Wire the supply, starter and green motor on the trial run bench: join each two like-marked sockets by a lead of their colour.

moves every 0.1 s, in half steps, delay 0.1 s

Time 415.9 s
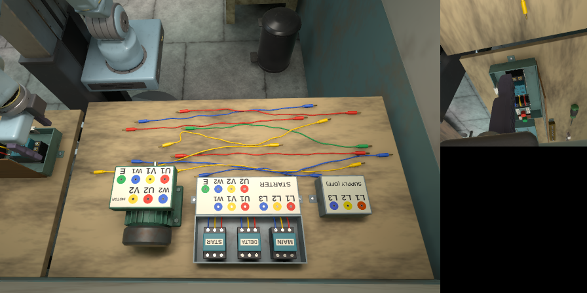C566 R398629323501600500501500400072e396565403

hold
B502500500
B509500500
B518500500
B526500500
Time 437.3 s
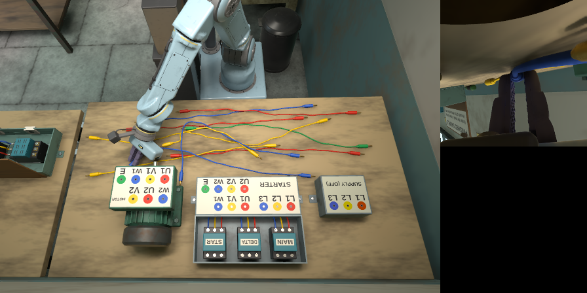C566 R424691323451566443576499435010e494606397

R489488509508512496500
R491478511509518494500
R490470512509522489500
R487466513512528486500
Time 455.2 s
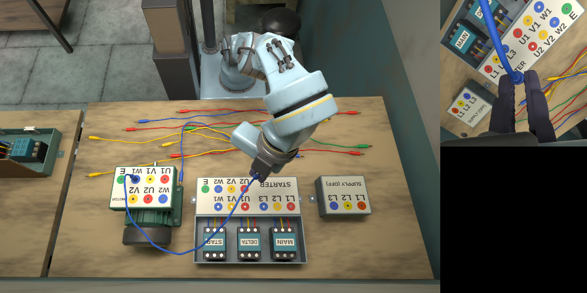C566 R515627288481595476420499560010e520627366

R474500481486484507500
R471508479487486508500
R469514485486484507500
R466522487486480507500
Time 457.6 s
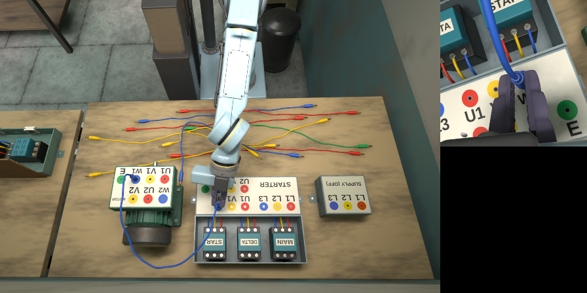C566 R494670284489574433401500517010e511606395

hold
R499502502
R499504502
R498506503
R498510503
R499510502
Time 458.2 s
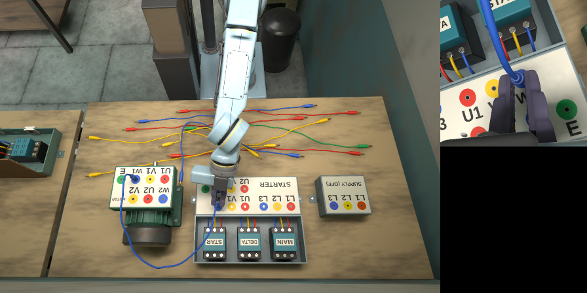C566 R494671285489574433401500517010e511606395

R500512500
R500510500
R500508500
hold
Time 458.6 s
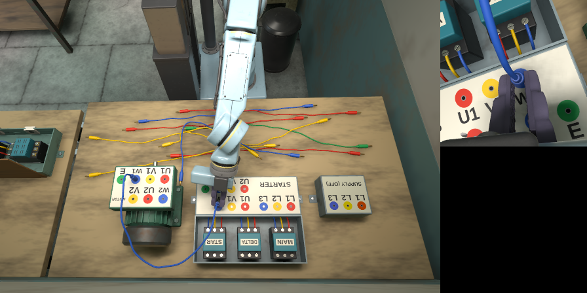C566 R494673285488573433401500517010e511606394

hold
hold
R500510500
R500516500
R500524500
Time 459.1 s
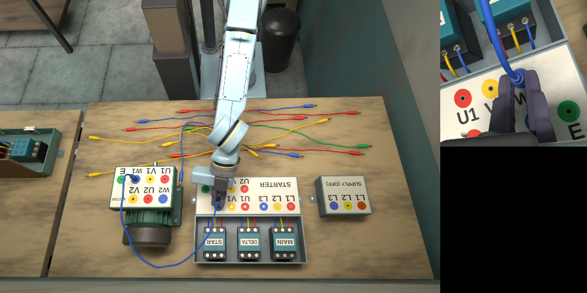C566 R494674285488573433401500517010e511606394

R499524502
R500528500
R500528500
hold
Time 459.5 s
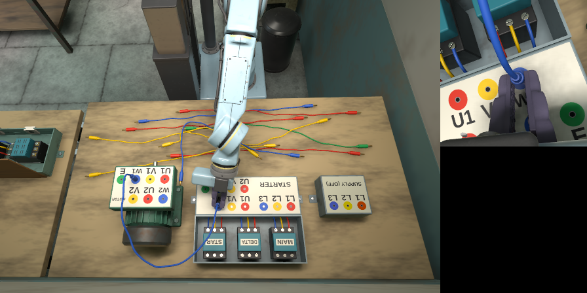C566 R494676285488572432401500517010e511606394

hold
R499516502
R499510502
R499504502
R499498502
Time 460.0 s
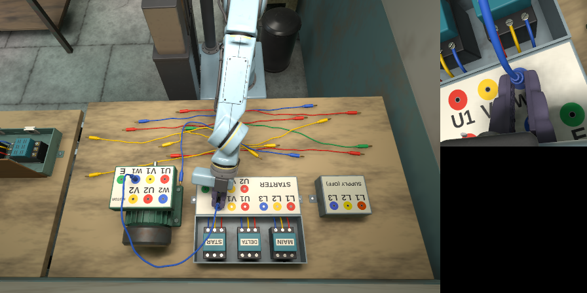C566 R494676285488573432401500517010e511606394

hold
hold
R499498502502500501510
R499498502502500501507
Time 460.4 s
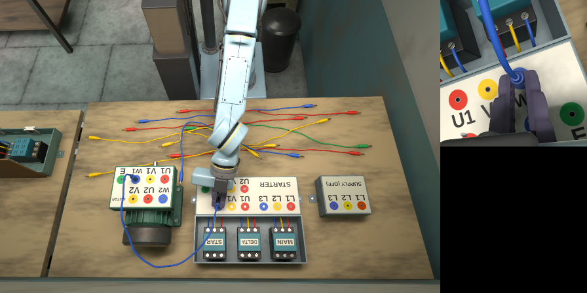C566 R494676285489574433401500517010e511607393

hold
hold
R499498502
R499496502
R501494503
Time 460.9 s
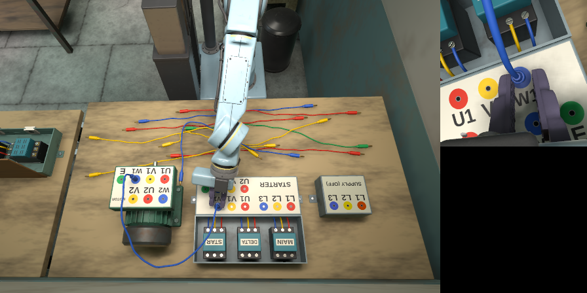C566 R494676285488574434401500517017e511606394

R503484509
R507474519
R510466528503502499500e501486534
R513462535506506499500
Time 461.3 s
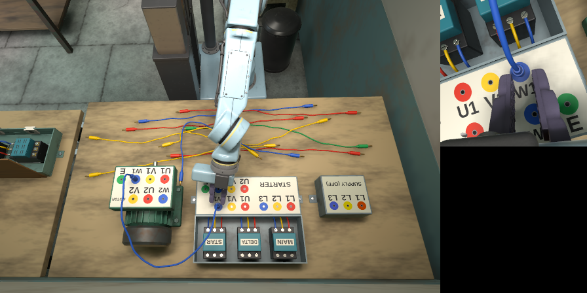C566 R495672287488574434401500517017e512605397

R517460540512512496500
R522466539518518495500
R524476537520524494500
R526484534524526492500
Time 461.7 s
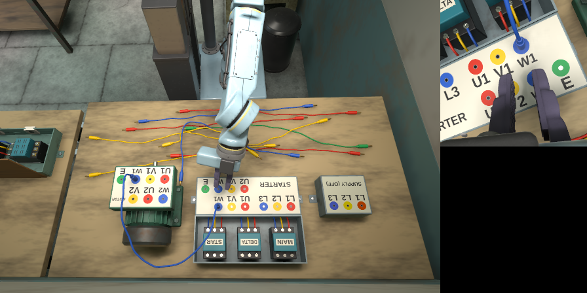C566 R498664296485579441403500525017e514602404

R530490527525526490500
R531494525524526489500
R534498525524526489500
R535500523523526487500
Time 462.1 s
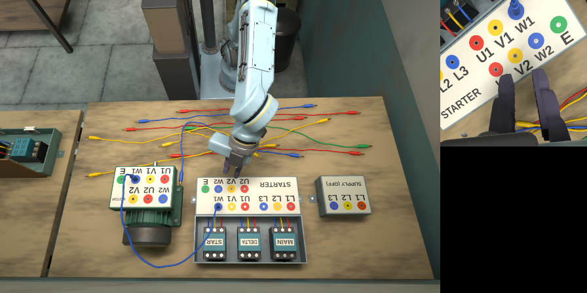C566 R505661303481589460410500544017e518603404

R539504521523526484500
R536504521523528484500
R537506520523526484500
R538508518521526483500
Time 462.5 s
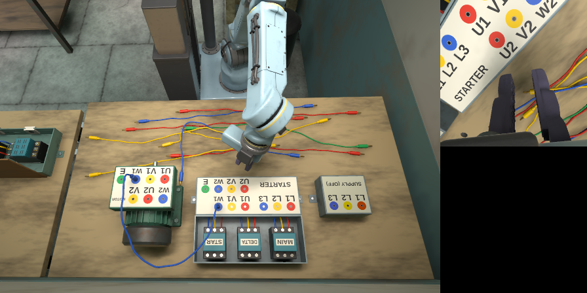C566 R512662308484597479421500561017e521605399

R537508517519526482500
R537510517517526482500
R537512517516526479500
R537512517514526478500
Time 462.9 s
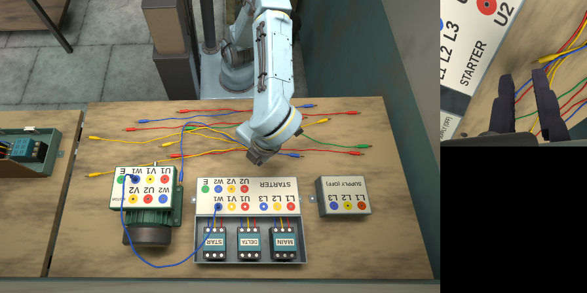C566 R521663312495600496435500576017e523607395

R536512514514526478500
R538514515515526477500
R535516516513526477500
R534516518511526476500
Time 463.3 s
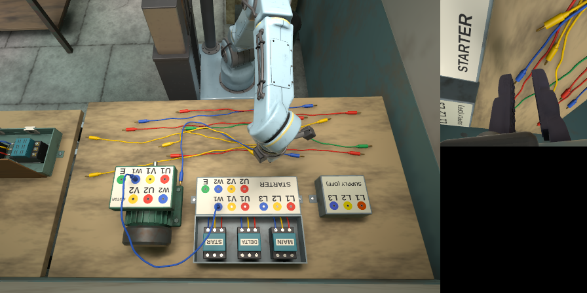C566 R529666315512599507452500588017e524608393

R535518516509526475500
R532520514508526474500
R531522515508526474500
R529522514507526476500
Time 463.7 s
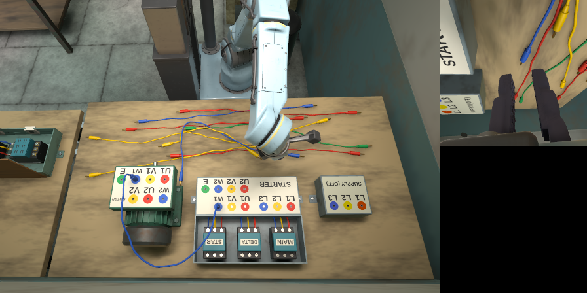C566 R537670319532594510470500596017e523607394

R527524513505526474500
R523524513503526473500
R519522510501526472500
R518522509500526474500
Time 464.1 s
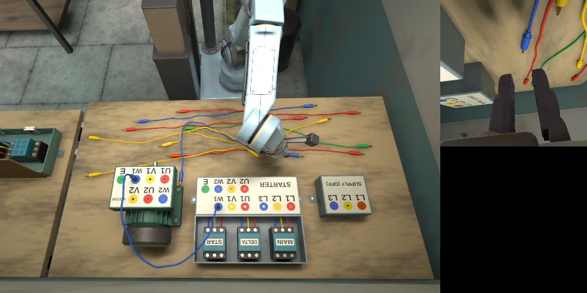C566 R542675322551586505490500600017e522606396

R513520509499526476500
R510518507498526474500
R508516505497522479500
R507516504497516483500
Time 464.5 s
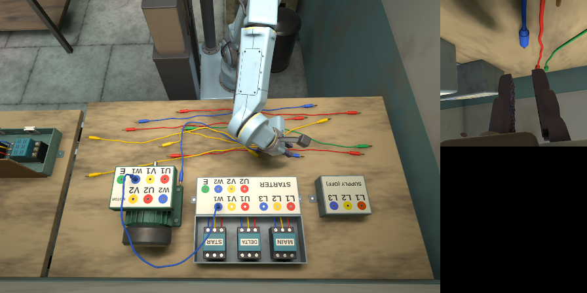C566 R546680323567574493510500599017e520605399

R505512503498510489500
R503508502500506493500e490498501
hold
R499502502
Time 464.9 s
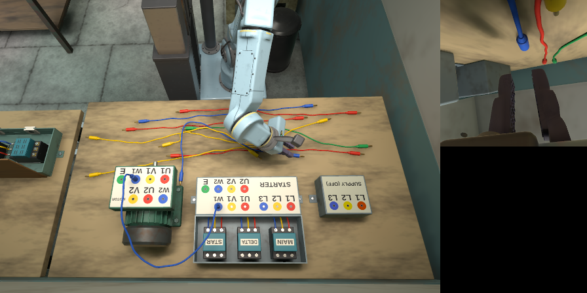C566 R547682324572567485520500598017e519604400

hold
R500500500
R503500499500500500503
R507508500
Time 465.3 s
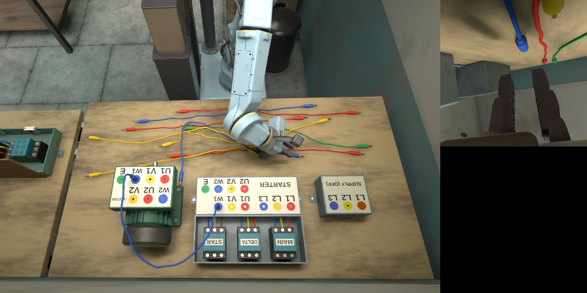C566 R547683324573567485520500598017e518604400

R513518502500496500500
R519526503500494500500
R521530502500496500500
R513528502500498500500
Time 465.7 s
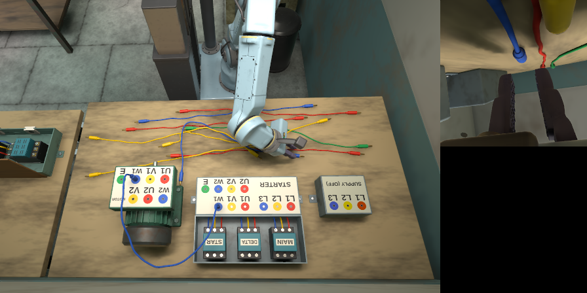C566 R550687325573567487517500599020e520605398

R506524502500498500500
R502516501
R500512500
hold
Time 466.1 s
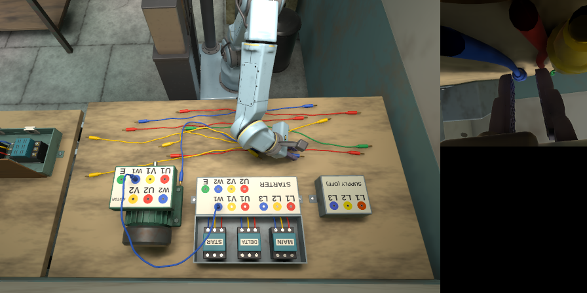C566 R552691325574567488516500599020e521606395

hold
R500508500499500502480
hold
hold
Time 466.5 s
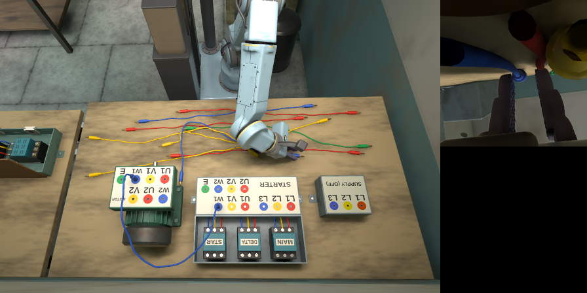C566 R552691325574566488516499599020e521607395

hold
R499506494
hold
hold
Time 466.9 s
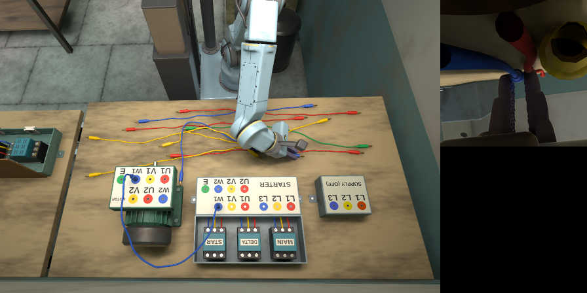C566 R552691325574566489516499599010e521607395

hold
hold
hold
R498502496498498503500
R496496495498496506500
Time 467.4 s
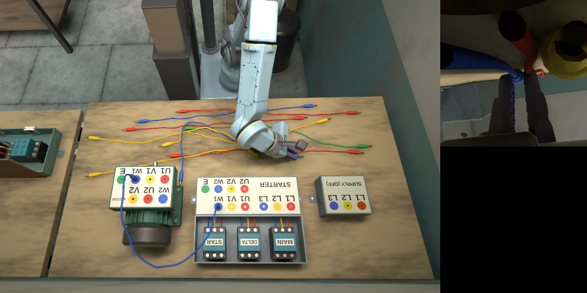C566 R552691325574566488516499599010e521607395

R493486493500492512500
R490474493502488516500
R486466493503482521500
R484464492502478526500
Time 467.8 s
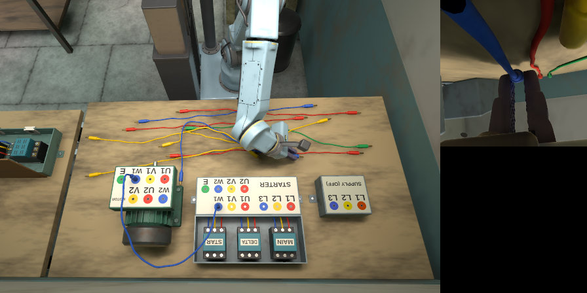C566 R550688324569572493510500599010e521606395

R479466491500476529500
R476466489499476528500
R471468486499476528500
R469470485496476528500
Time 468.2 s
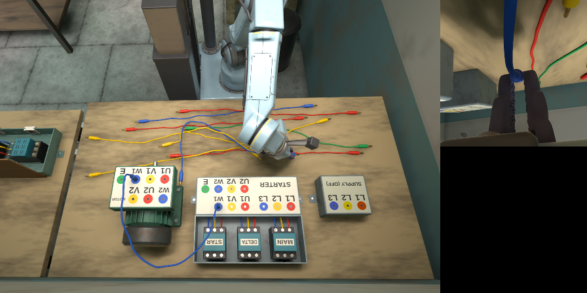C566 R546680322553585504492500600010e522606396

R466472482496474528500
R463476483494474527500
R462482482492476526500
R462482482491476528500
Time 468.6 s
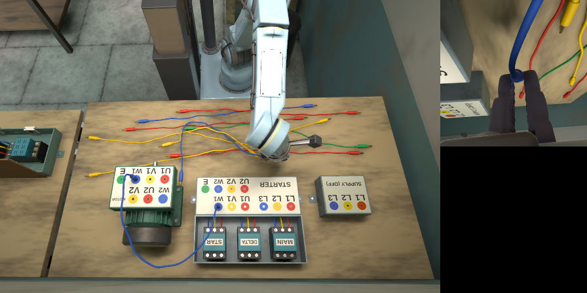C566 R538674318533594509473500596010e523608393

R462484482490476527500
R460486481490476527500
R457488481488476526500
R458490480486476524500
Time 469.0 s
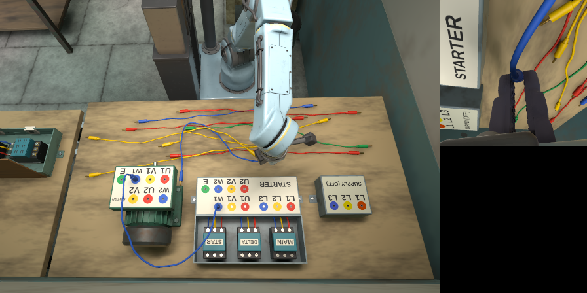C566 R529670314512599506455500590010e524608392

R457488481485476523500
R458490480485476523500
R457490479483476522500
R457490479481476521500
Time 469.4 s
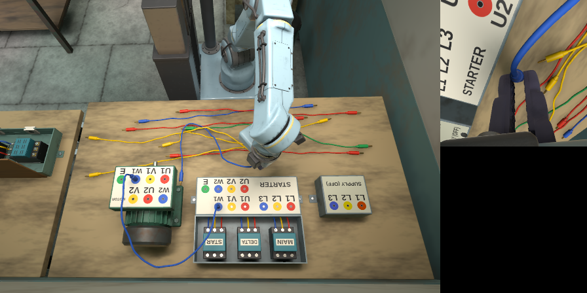C566 R520668310494600495439500580010e524608393

R457490481481476521500
R457492481480476520500
R458492480478474519500
R458492480478476519500
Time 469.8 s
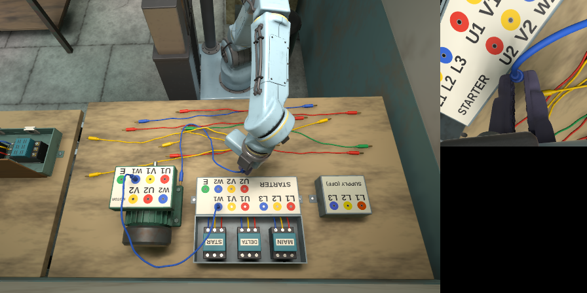C566 R510666305481596478426500567010e523606397

R462494482476476518500
R463496483477476516500
R467498485476476515500
R469502485475476512500
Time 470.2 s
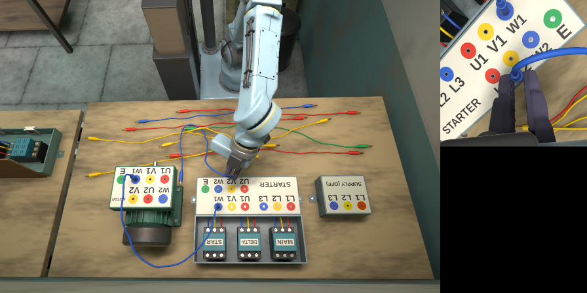C566 R502665301475587458414500552010e520603402

R476508489479478510500
R481516490482482510500
R484518492487488506500
R487518494492492502500
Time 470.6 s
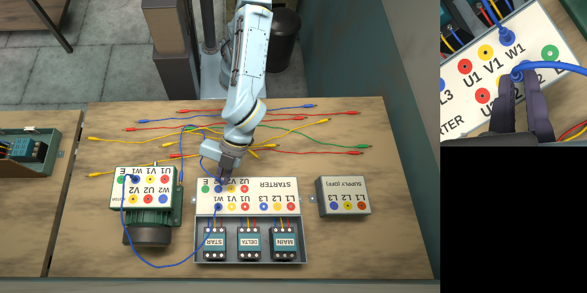C566 R496667298476577441407500537010e518602405

R494514498
R498508499499500502500
R500504500
R500502500
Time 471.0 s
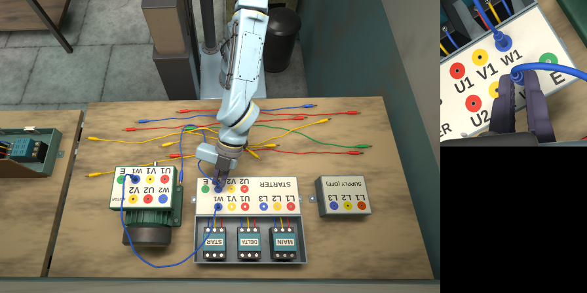C566 R494670297477574437406500534010e517602405

hold
hold
R500502500
R500504500
R498508499
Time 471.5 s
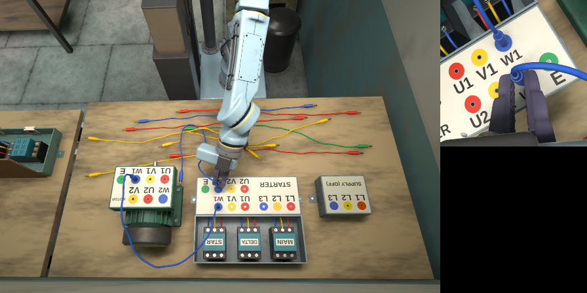C566 R495670297477574437406500534010e517602405

R497510501
R499512502
R500512500
R501510498
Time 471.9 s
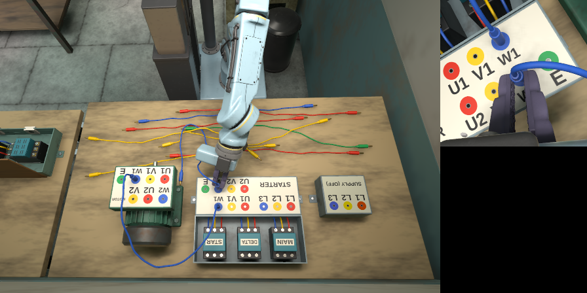C566 R494673297477574437406500534010e517602404

R500506500
R500506500
hold
hold
R500510500
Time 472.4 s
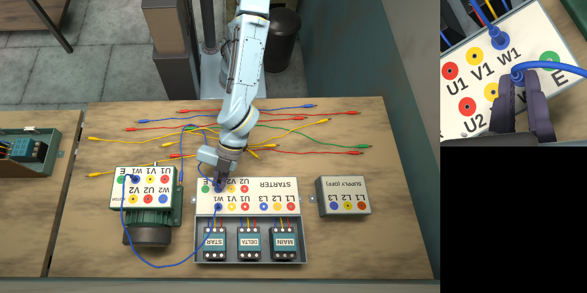C566 R494673297477574437406499534010e518602403

R500516500
R500522500
R500524500
R500528500
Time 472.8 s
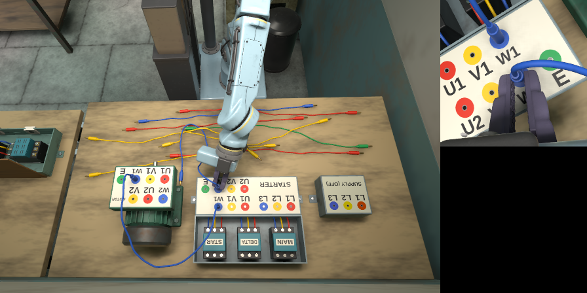C566 R494675297477573436406500534010e518603403

R500526500
R500522500
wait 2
R500516500
R500510500
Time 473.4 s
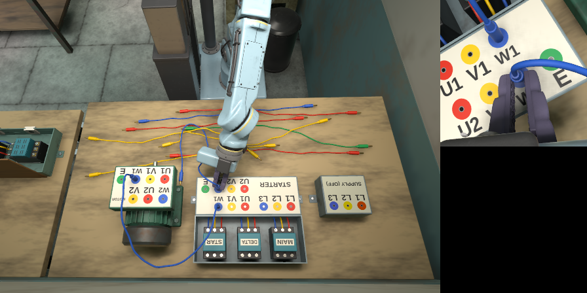C566 R494676297477572435406500534010e519603402

R500504500
R500500500
R500498500
hold
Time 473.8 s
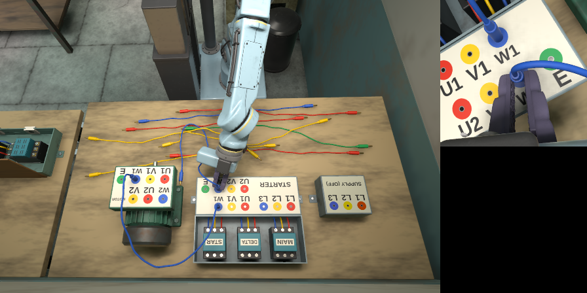C566 R494676297477574437406500534010e518603402

hold
R500498500500500500510
R500498500500500500507
hold
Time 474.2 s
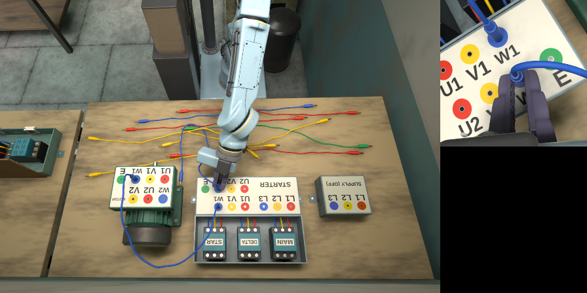C566 R494676297477574437406500534010e518603402

hold
hold
R502498501
R506490506
R508480513
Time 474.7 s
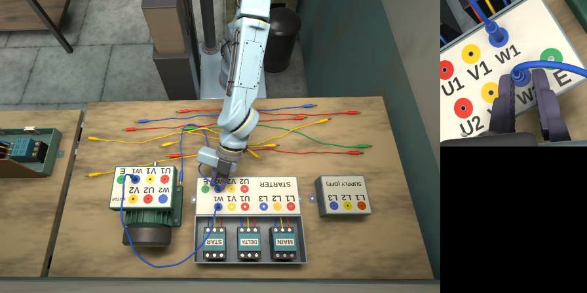C566 R495675298477574437406500534017e518603402

R510472521
R512464529504504498500
R515462532508510496500
R514466530511518495500
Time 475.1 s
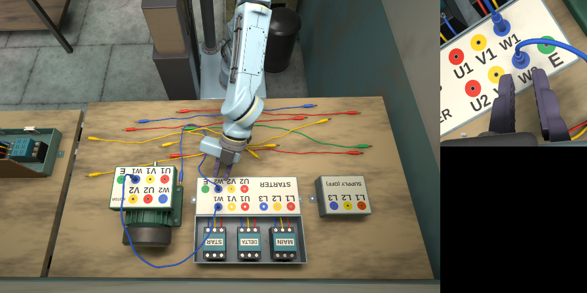C566 R497668303476576439407500536017e518601409

R511476527516522494500
R510484521518526490500
R511490519520528487500
R511492519520528487500e504506483
